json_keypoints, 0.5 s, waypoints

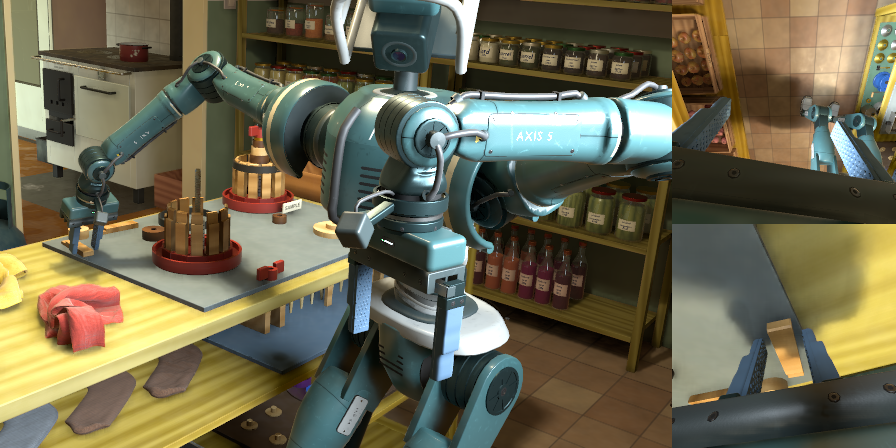R 278 -716 832, 2 -34 -94, 100 7 -1, 40. L 410 430 1100, 0 0 -100, 0 -100 0, 110. Base. Camera 928 970 1446, -60 -75 -29, -79 61 6
{"right": {"points": [275.7, -675.3, 944.5, 248.2, -718.6, 832.0, 307.6, -714.2, 831.6]}, "left": {"points": [409.7, 429.5, 1219.7, 409.8, 364.6, 1099.7, 409.7, 494.6, 1099.7]}, "base": [0.0, 0.0, 0.000]}

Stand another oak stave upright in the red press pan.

{"right": {"points": [275.6, -675.1, 940.0, 268.0, -717.0, 827.3, 288.0, -715.6, 827.2]}, "left": {"points": [409.6, 429.6, 1219.7, 409.7, 364.7, 1099.6, 409.6, 494.7, 1099.7]}, "base": [-0.1, 0.0, 0.000]}
